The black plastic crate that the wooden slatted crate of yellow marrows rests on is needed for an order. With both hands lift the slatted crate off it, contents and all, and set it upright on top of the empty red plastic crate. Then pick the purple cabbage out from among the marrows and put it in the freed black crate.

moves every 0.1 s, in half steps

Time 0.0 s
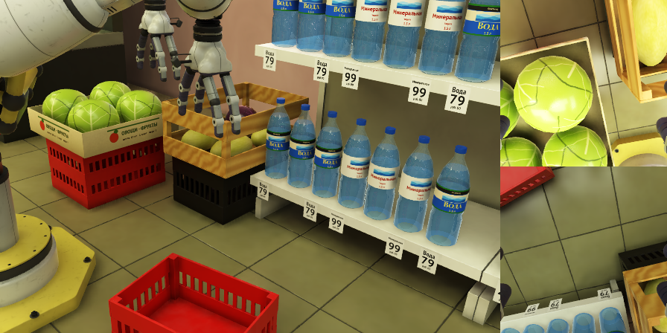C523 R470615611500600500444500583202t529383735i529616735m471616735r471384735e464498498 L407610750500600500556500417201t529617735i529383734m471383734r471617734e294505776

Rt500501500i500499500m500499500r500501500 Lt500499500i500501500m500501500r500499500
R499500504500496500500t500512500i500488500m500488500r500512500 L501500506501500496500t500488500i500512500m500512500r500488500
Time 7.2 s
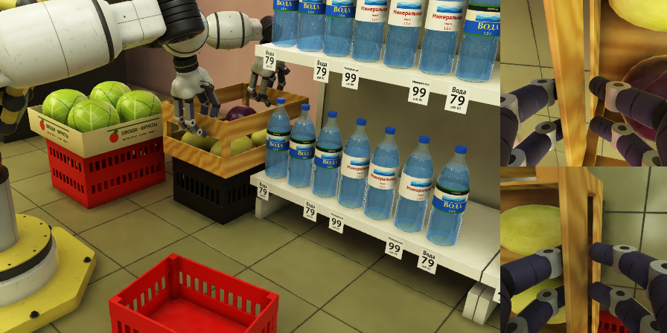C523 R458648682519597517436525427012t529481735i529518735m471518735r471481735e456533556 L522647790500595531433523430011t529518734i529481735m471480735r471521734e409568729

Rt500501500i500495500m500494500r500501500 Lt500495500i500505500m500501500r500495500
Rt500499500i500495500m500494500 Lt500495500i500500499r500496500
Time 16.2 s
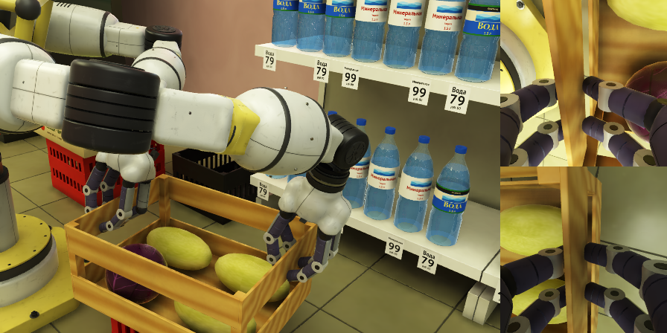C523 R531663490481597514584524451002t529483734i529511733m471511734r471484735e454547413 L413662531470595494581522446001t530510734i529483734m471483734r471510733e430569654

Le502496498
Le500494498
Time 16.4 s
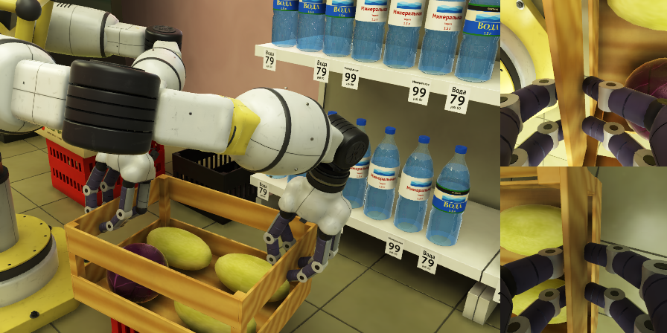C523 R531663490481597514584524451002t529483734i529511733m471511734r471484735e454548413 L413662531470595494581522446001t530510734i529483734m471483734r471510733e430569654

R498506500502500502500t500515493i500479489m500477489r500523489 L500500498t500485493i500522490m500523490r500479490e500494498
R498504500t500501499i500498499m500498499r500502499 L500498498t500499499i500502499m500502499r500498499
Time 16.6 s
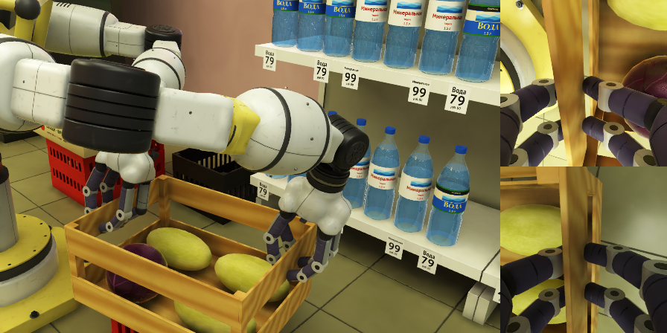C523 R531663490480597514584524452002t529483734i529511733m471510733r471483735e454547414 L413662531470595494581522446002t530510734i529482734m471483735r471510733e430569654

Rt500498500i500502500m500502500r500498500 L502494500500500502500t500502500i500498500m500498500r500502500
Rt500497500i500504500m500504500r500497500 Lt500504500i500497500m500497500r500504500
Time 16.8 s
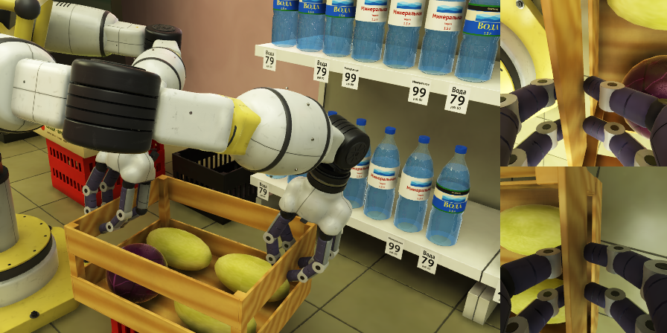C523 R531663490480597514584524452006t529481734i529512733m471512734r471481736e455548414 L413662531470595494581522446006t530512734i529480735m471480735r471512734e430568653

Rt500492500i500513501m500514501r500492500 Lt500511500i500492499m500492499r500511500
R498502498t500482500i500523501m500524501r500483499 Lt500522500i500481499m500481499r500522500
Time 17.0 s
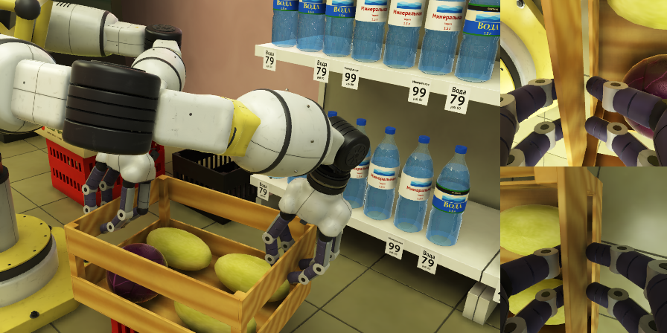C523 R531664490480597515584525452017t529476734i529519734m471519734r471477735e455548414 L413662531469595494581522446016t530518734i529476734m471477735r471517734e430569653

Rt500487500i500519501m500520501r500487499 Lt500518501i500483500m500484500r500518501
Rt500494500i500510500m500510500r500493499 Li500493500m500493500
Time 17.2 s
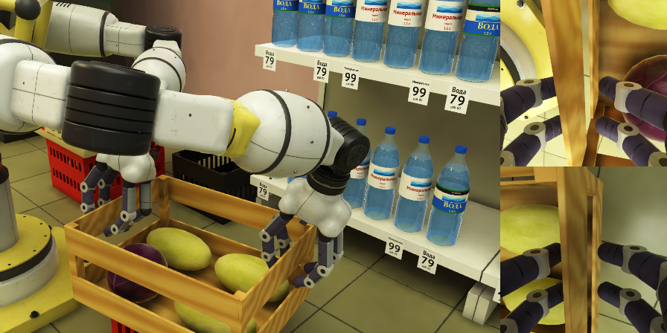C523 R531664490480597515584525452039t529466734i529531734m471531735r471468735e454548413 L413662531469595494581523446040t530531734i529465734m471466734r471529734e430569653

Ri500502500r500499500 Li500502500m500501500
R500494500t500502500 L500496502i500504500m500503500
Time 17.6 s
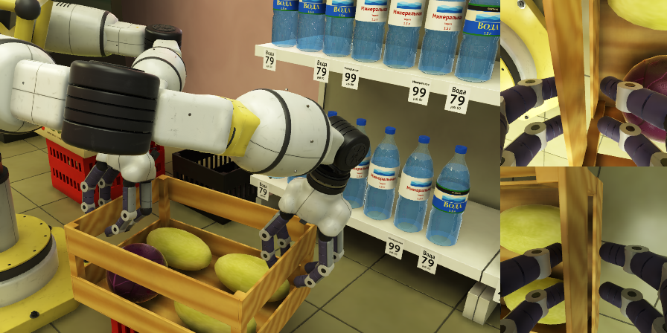C523 R531663490480597515584525452040t529467734i529533734m471533734r471467735e454548413 L413662531469595494581523446040t530533735i529467734m471467734r471532734e430568654

hold
R500492500t500494500i500505500m500505500r500495500 L500486500t500504499i500496500m500496500r500505500
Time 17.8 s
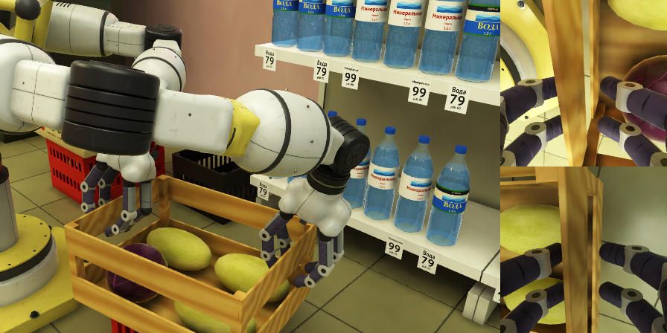C523 R531663490480597515584525452040t529467734i529533734m471534734r471467735e454548413 L413662531469595494581523446040t530533735i529467734m471467735r471532734e430569654

R500486500t500483500i500517500m500517500r500483500 L500468500t500516499i500484500m500484500r500517500
R500476500t500472500i500529500m500528500r500472500 L502444500t500528500i500472500m500472500r500528500
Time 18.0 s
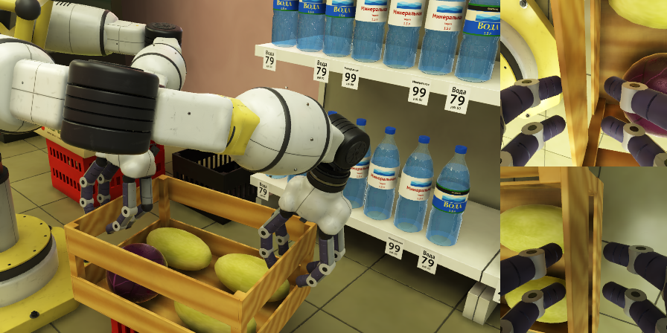C523 R531662490480597515584525452060t529456734i529542734m471543735r471458735e454548413 L413657531470595494581523446058t530543734i529459734m471458735r471541735e431567654

R500470500t500466500i500535500m500534500r500465500 L502428500t500535500i500464500m500464500r500536500
R500464500t500476500m500525500e498480498 L502412500t500537500i500462500m500462500r500539500
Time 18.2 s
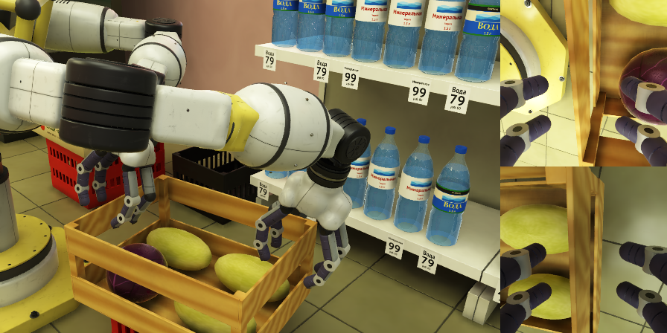C523 R531660490480597515584525452093t529440735i529559735m471559735r471442735e454547413 L413652531470595494581522446092t530560735i529442735m471442735r471558735e431563654

R502458500 L504406501500500500500t500531500i500464500m500465500r500536500
R502452500 L514412499496500501500t500522500
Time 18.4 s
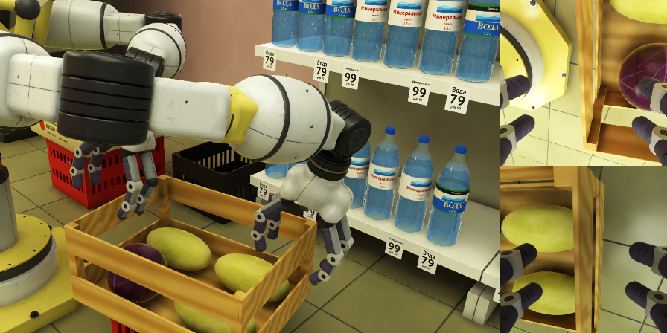C523 R531654490480597515584525452119t529428734i529572734m471572735r471428735e453544412 L414639531471595493582521446147t530587735i529413735m471414735r471587735e431558655

R502446500 L528430496495500503500m500488499
R500442500 L548468495491498504500
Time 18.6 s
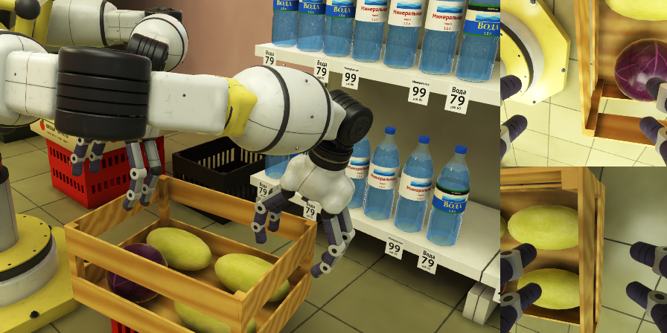C523 R531649490480597515584525451119t529427734i529572734m471572735r471427735e453543412 L417633531470595491582520446160t530593735i529407735m471407735r471593735e431555656

R500440500498500500500 L570498492486496503500
R502438500498500498500e496470499 L589518494480496503500
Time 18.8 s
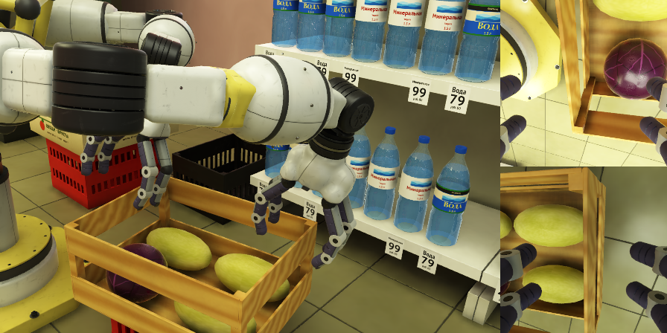C523 R531642490481597515584524451119t529427734i529572734m471572735r471427735e452541411 L425634530469594485582518446161t530593735i529406735m471407734r471593735e431556658

R504438499498500498500 L601520495478494501500
R506436499495500495500 L602510499478494501500
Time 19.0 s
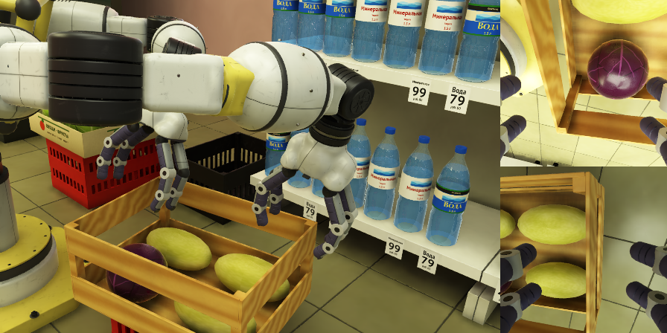C523 R531636489482597514584522451119t529427734i529572734m471572735r471427735e451537410 L435636529468592478582515446161t530594735i529406735m471407734r471593735e431561661

R508440498492500492500 L598502498480492501500
R509448496489500488500 L583506493483492498500
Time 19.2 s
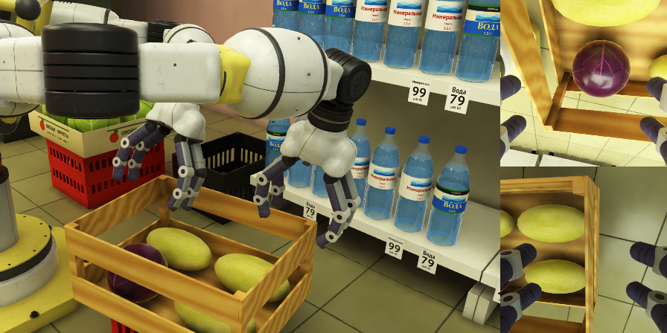C523 R532630489486598511585517450120t529427734i529573734m471572735r471427735e450535410 L445635529467590471583513446161t530594735i529406735m471407734r471593735e431565663

R511460495489500488500 L558524487485494497500
R511470495489500488500 L527550475489496496500
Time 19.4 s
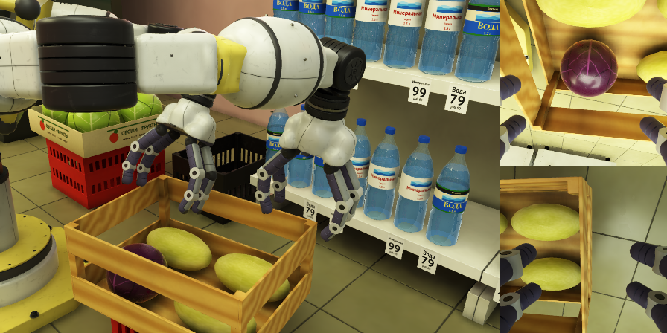C523 R534627488491599507585511449120t529427734i529573734m471572735r471427735e449532409 L450638527467588466584510447161t530594735i529406735m471407734r471593735e430568664

R511472495491500488500 L502570471
R509474496491500490500 L482576465
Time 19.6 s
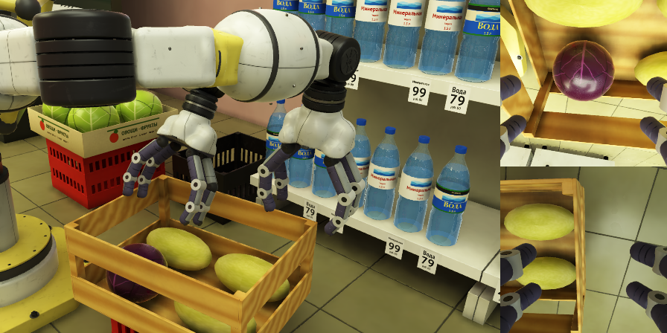C523 R535624487496600504586506449120t529427734i529573734m471572735r471427735e449531409 L449646524468588465584510447161t530594735i529406735m471407734r471593735e430573662

R507476496494500491500e497478503 L476574468
R506478499494500493500 L480560476
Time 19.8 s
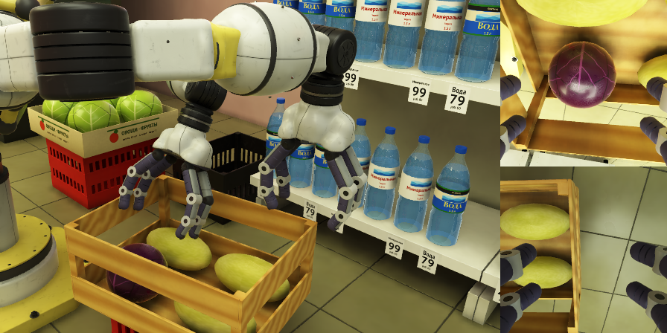C523 R536621487499600501586502449120t529427734i529573734m471572735r471427735e448529409 L447653521468588465584509447161t530594735i529406735m471407734r471593735e429577660

R503482497 L484544483
R502490498498500498500 L492522492
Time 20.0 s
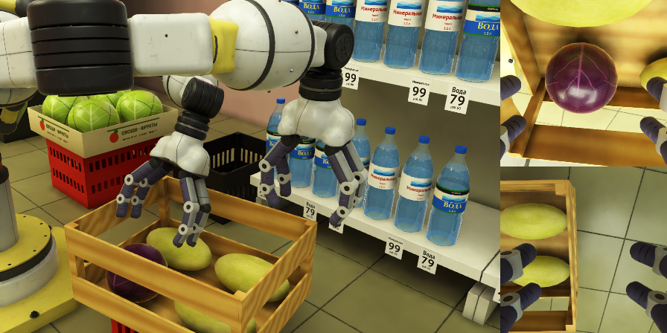C523 R536620487500600500586500449120t529427734i529573734m471572735r471427735e448527409 L446657519469588465584509447161t530594735i529406735m471407734r471593735e429579659

R500496500 L495510497
hold
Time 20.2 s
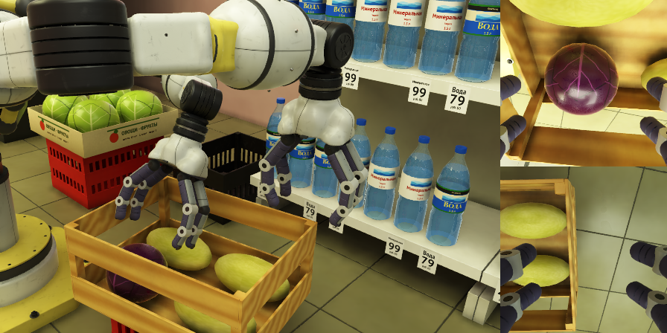C523 R536620487500600500586500449120t529427734i529573734m471572735r471427735e448527409 L446657519469588465585508447161t530594735i529406735m471407734r471593735e429580659

hold
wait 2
R500502500 L500500498
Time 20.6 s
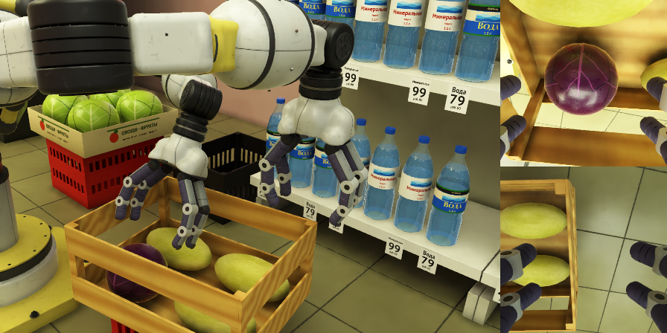C523 R536620487500600500586500449120t529427734i529573734m471572735r471427735e448527409 L446657519469588465585508447161t530594735i529406735m471407734r471593735e429580659

R500504500
hold
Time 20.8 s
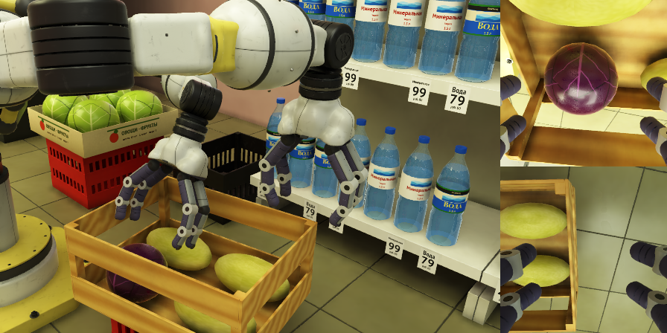C523 R536620487500600500586500449120t529427734i529573734m471572735r471427735e448527409 L446657519469588465585508447161t530594735i529406735m471407734r471593735e429580659

hold
hold
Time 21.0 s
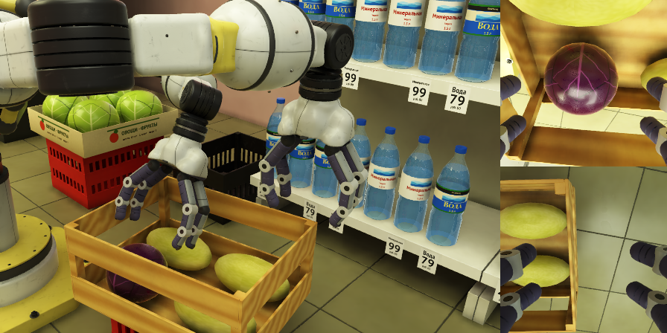C523 R536620487500600500586500449120t529427734i529573734m471572735r471427735e448527409 L446657519469588465585508447161t530594735i529406735m471407734r471593735e429580659

L495514495
L490530490
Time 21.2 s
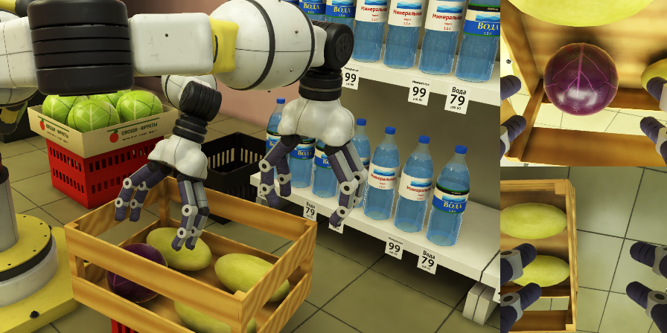C523 R536620487500600500586500449120t529427734i529573734m471572735r471427735e448527409 L445659518469588465585508447161t530594735i529406735m471407734r471593735e429580658

L481550482
L479560478
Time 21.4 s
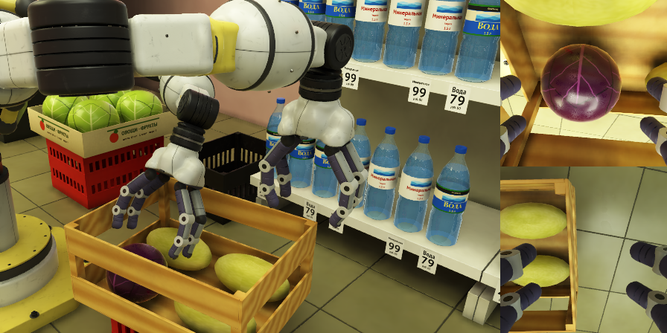C523 R536620487500600500586500449120t529427734i529573734m471572735r471427735e448527409 L443664516469588465584508447161t530594735i529406735m471407734r471593735e428583657

L471576472
L469582470500498498500
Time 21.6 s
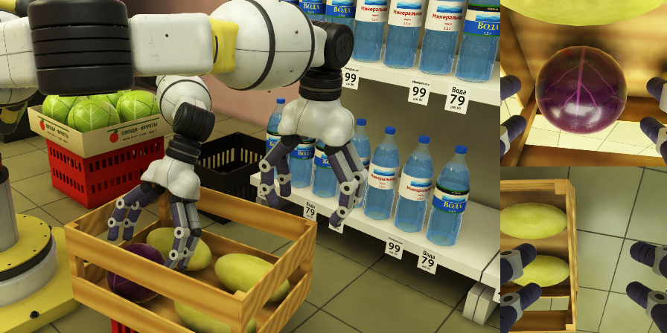C523 R536620487500600500586500449120t529427734i529573734m471572735r471427735e448527409 L441670514469588465584509447161t530594735i529406735m471407734r471593735e427587654

L468578468
L473566471
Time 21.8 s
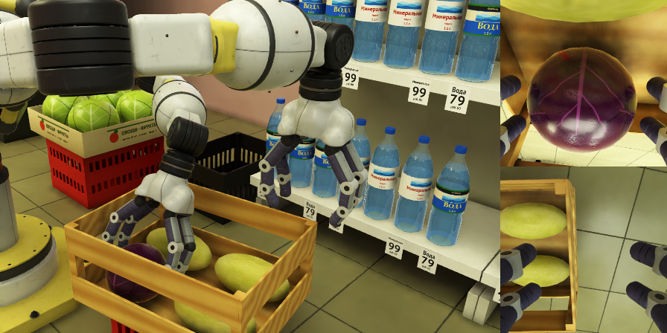C523 R536620487500600500586500449120t529427734i529573734m471572735r471427735e448527409 L437680510469588465585509447161t530594735i529406735m471407734r471593735e426591651

L483548479
L489534486
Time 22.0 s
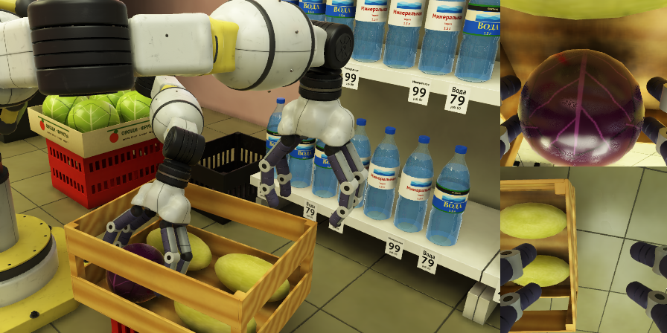C523 R536620487500600500586500449120t529427734i529573734m471572735r471427735e448527409 L436685508469588465585509448161t530594735i529406735m471407734r471593735e424594649

L494516493
hold
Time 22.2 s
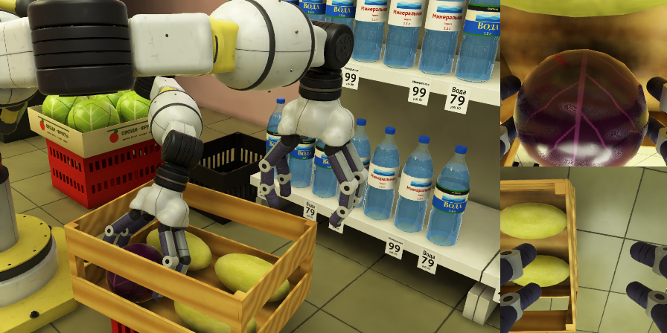C523 R536620487500600500586500449120t529427734i529573734m471572735r471427735e448527409 L435687507469588465585508448161t530594735i529406735m471407734r471593735e424595648

hold
hold
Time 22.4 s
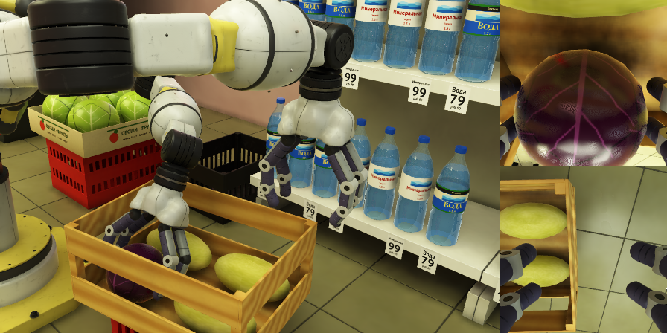C523 R536620487500600500586500449120t529427734i529573734m471572735r471427735e448527409 L435686507470588464585508448161t530594735i529406735m471407734r471593735e424595648

Lt500491500i500506500m500506500r500495500
Lt500485500i500512500m500512500r500489500
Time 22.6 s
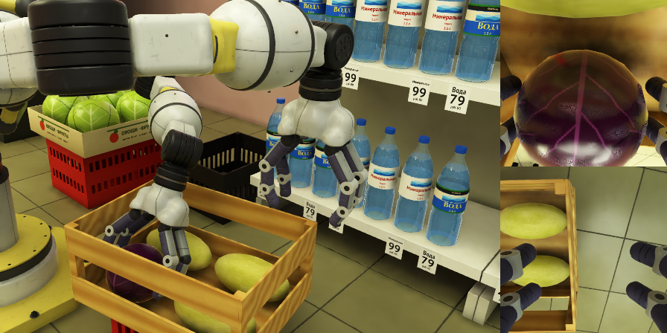C523 R536620487500600500586500449120t529427734i529573734m471572735r471427735e448527409 L435686507470588464585508448154t530589735i529409735m471409734r471591735e424595648

Li500512500m500512500r500489500
Lt500494500i500512500m500513500r500489500
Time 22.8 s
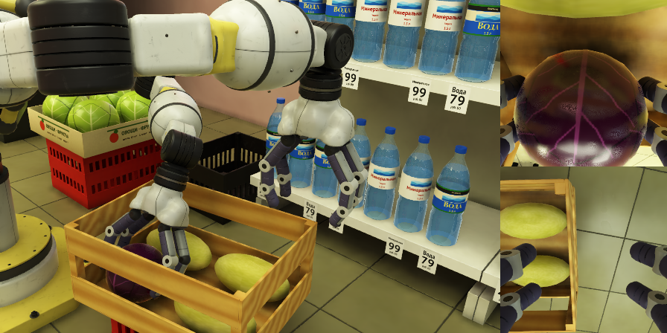C523 R536620487500600500586500449120t529427734i529573734m471572735r471427735e448527409 L435686507470588464585508448137t530580735i529417735m471418734r471583735e424595648

Lt500498500i500512500m500513500r500489500
Lt500498500i500499500m500513500r500489500
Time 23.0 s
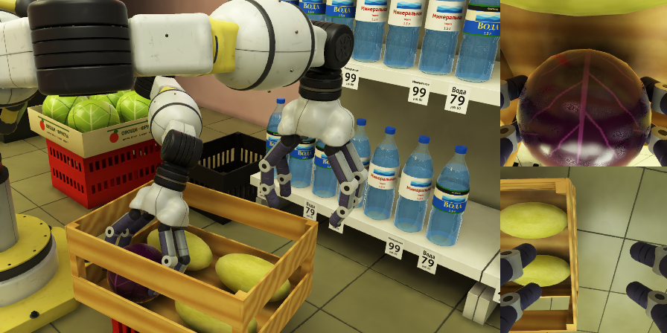C523 R536620487500600500586500449120t529427734i529573734m471572735r471427735e448527409 L435686507470588464585508448132t530579735i529422734m471424734r471579735e424595648

Lt500495500m500498500r500499500
Lt500502500i500506500m500505500r500495500
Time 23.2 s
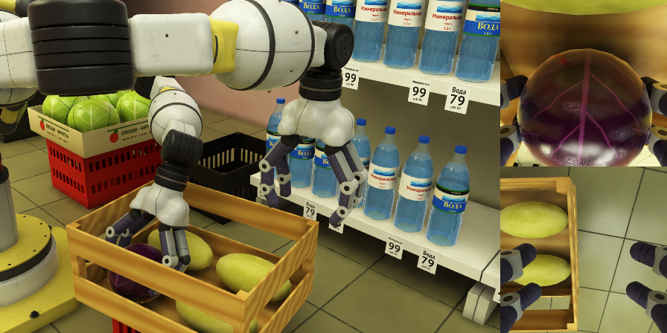C523 R536620487500600500586500449120t529427734i529573734m471572735r471427735e448527409 L435686507470589464585508448134t530579735i529419735m471424734r471579735e424595648

Lt500495500i500519500m500516500r500484500
Lt500489500i500529499m500528499r500475499
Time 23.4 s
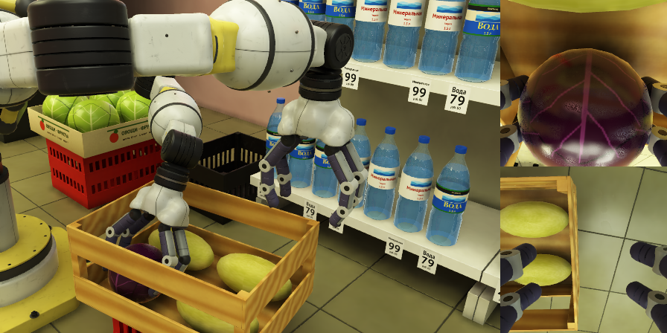C523 R536620487500600500586500449120t529427734i529573734m471572735r471427735e448527409 L435686507470588464585508448130t530580735i529424735m471426734r471578735e424595648

Lt500485500m500527499r500472499
hold
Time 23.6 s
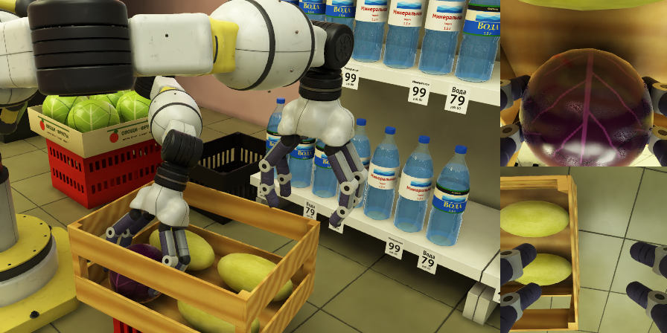C523 R536620487500600500586500449120t529427734i529573734m471572735r471427735e448527409 L435686507470588464585508448128t530579735i529426735m471428735r471578735e424595648

Lm500523498r500471498
L501490504
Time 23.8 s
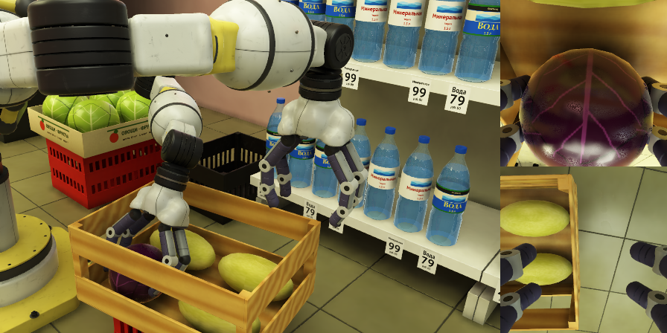C523 R536620487500600500586500449120t529427734i529573734m471572735r471427735e448527409 L435686507470588464585508448128t530579735i529426735m471427735r471578735e424595648

L506478509
L513462513
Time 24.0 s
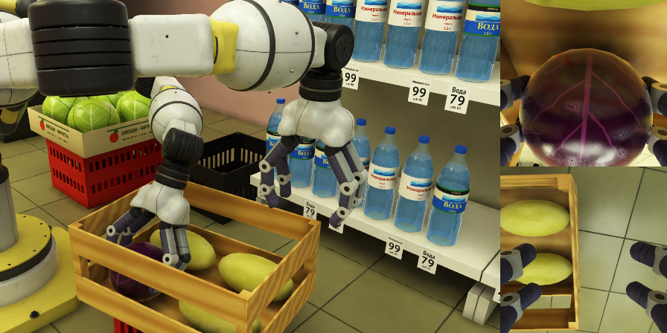C523 R536620487500600500586500449120t529427734i529573734m471572735r471427735e448527409 L436685509470589464585508448128t530579735i529426735m471427735r471578735e424595649

L518448516
L519440520
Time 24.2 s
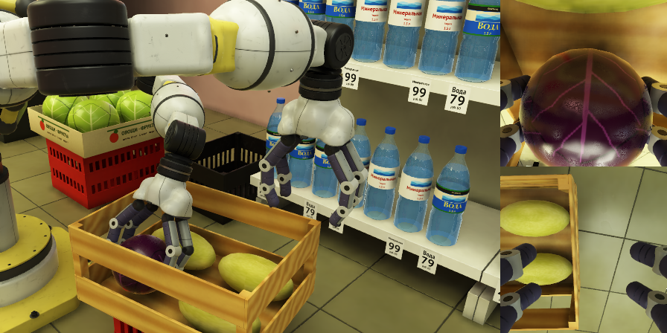C523 R536620487500600500586500449120t529427734i529573734m471572735r471427735e448527409 L437681510470589464585508448128t530579735i529426735m471427735r471578735e425592651

L519442520
L514454517
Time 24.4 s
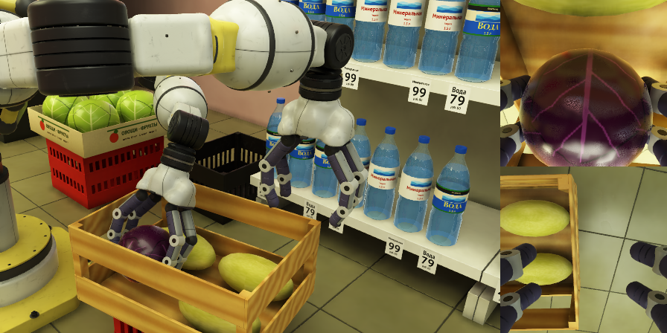C523 R536620487500600500586500449120t529427734i529573734m471572735r471427735e448527409 L439674512470589464585507448128t530579735i529426735m471427735r471578735e426589654

L509470512
L506482507
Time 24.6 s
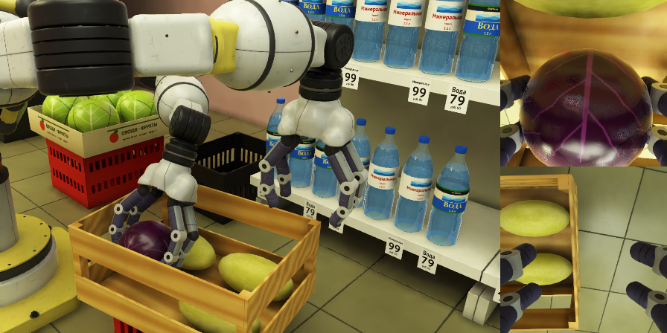C523 R536620487500600500586500449120t529427734i529573734m471572735r471427735e448527409 L440672514470589464585508448128t530579735i529426735m471427735r471578735e427588655

hold
hold
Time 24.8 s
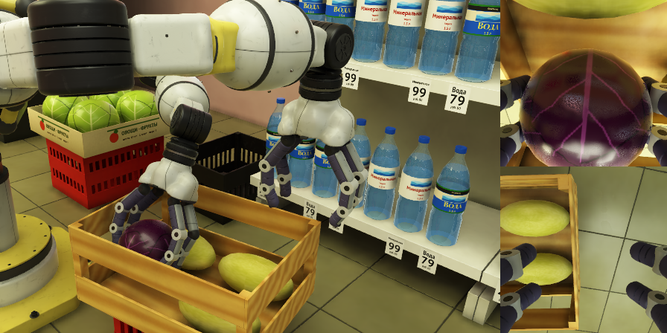C523 R536620487500600500586500449120t529427734i529573734m471572735r471427735e448527409 L440672514470588464585508448128t530579735i529426735m471427735r471578735e427587655

L500496500
hold
hold
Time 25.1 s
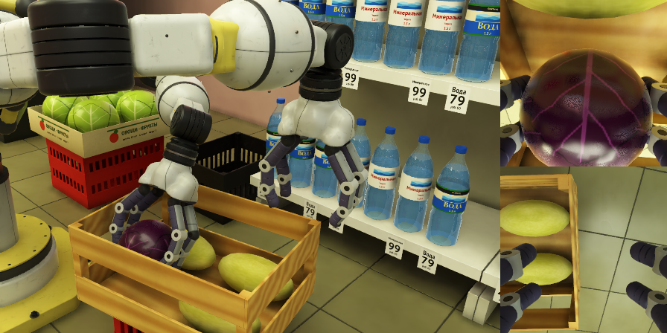C523 R536620487500600500586500449120t529427734i529573734m471572735r471427735e448527409 L440672514470588464585508448128t530579735i529426735m471427735r471578735e427588655

L506480507
L511464514
